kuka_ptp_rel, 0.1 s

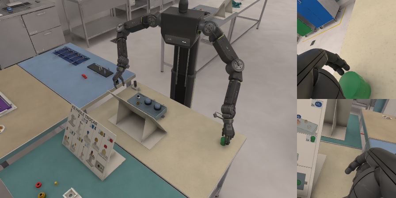R joints -2 70 -38 109 8 -30 106, 439 -331 161, 22 41 -88, 88 -47 0, 32, tips 13 8 104, 13 70 105, 5 37 62, -8 34 55, -18 33 50. L joints 21 51 -46 55 33 -25 49, 492 511 45, 0 0 -100, -89 -46 0, 60, tips 13 -3 104, 20 -76 106, 5 -75 105, -8 -34 56, -18 -33 50. Torso joints 923. Base. Camera 1509 511 1154, -67 -37 -64, -47 88 -2

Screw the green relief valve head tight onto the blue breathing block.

L: GRIP(60.2)
